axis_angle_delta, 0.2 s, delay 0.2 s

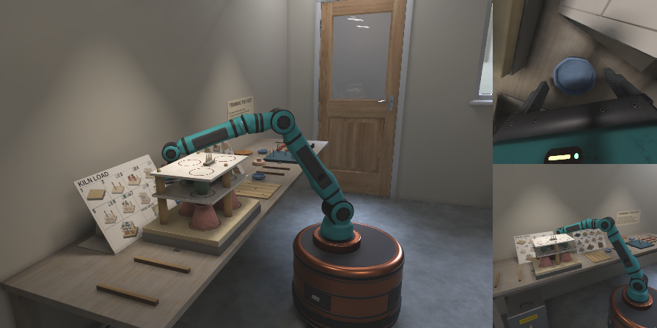R 903 154 41, 0 0 -100, 94 35 0, 106. Base. Camera 533 1759 648, 1 -96 -27, -100 0 -3

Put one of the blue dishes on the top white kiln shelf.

position: 0.0 0.0 -2.2
base: 0.0 0.0 0.0
